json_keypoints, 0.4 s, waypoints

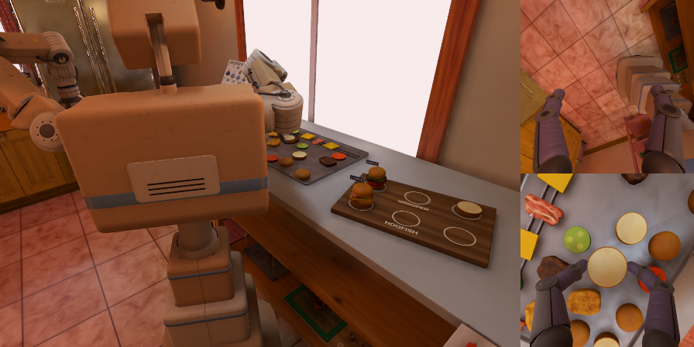R 479 -386 70, -18 -28 -94, -83 56 0, 56, tips 0 -36 146, 0 36 146. L 330 371 209, 0 0 -100, 0 -100 0, 126, tips 0 75 146, 0 -74 147. Base. Camera -713 -129 572, 87 -9 -49, -13 -99 -5
{"right": {"points": [501.2, -352.1, 182.6, 510.4, -407.1, 69.8, 447.6, -364.8, 69.5], "thumb": [0.0, -36.2, 145.8], "index": [0.0, 36.0, 146.2]}, "left": {"points": [330.5, 371.2, 329.1, 330.2, 298.0, 209.2, 330.2, 444.1, 209.0], "thumb": [0.0, 74.5, 146.0], "index": [0.0, -74.1, 146.5]}, "base": [0.0, 0.0, 0.000]}

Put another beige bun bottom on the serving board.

{"right": {"points": [418.9, -468.6, 210.2, 421.6, -519.8, 97.6, 370.8, -486.2, 97.5], "thumb": [0.0, -33.4, 145.4], "index": [0.0, 31.6, 145.5]}, "left": {"points": [330.4, 370.7, 329.2, 330.3, 297.5, 209.3, 330.2, 443.6, 209.2]}, "base": [0.0, 0.1, 0.000]}
